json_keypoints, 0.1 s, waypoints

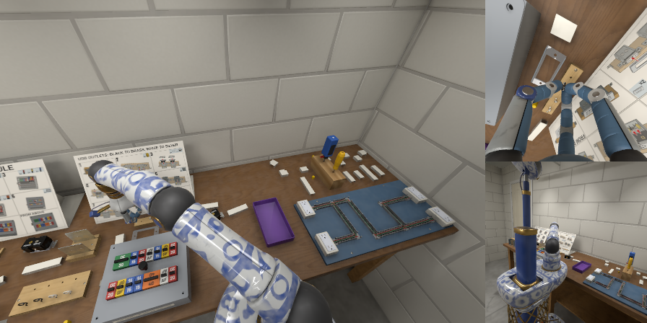R 523 446 961, 0 0 -100, 100 1 0, 2, tips 0 -15 147, 5 4 146, -4 4 146. Base. Camera 22 130 1624, 72 -18 -67, -25 -97 0
{"arm": {"points": [522.8, 445.6, 1081.4, 512.3, 445.6, 961.4, 534.4, 445.8, 961.5], "thumb": [0.0, -15.3, 146.9], "index": [4.7, 3.7, 146.0], "middle": [-4.4, 3.8, 145.9]}, "base": [0.0, 0.0, 0.000]}

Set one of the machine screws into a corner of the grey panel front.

{"arm": {"points": [458.6, 459.0, 1123.9, 448.9, 458.7, 1003.9, 468.9, 458.8, 1004.0], "thumb": [0.0, -9.1, 144.6], "index": [-0.1, -1.6, 142.7], "middle": [-0.3, -1.2, 142.7]}, "base": [0.0, -0.3, 0.001]}
